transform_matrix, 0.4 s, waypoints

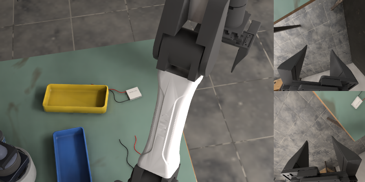R 398 -296 114, -4 4 -100, -4 100 4, 75. L 398 296 107, -7 1 -100, -3 100 2, 75. Camera -262 -477 847, 54 32 -78, 46 -88 -4
right matrix: -0.998 -0.040 -0.040 0.398 -0.042 0.999 0.035 -0.296 0.038 0.037 -0.999 0.114; gripper: 0.075
left matrix: -0.997 -0.027 -0.067 0.398 -0.028 1.000 0.014 0.296 0.067 0.016 -0.998 0.107; gripper: 0.075

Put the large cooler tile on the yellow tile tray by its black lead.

right matrix: -0.999 -0.011 -0.046 0.395 -0.012 0.999 0.035 -0.293 0.045 0.036 -0.998 0.113; gripper: 0.031
